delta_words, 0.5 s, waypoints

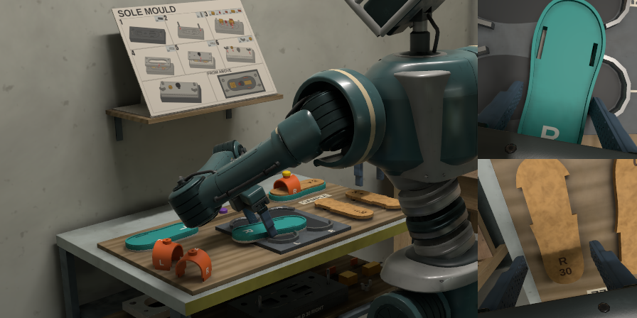R 331 583 2010, 0 100 -1, -77 -1 -64, 76. L 30 619 1757, 35 92 18, 47 0 -88, 81. Base. Camera 661, -1 25 97, 100 4 0

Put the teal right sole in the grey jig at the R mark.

L right 1 up 8 away 1 close 18
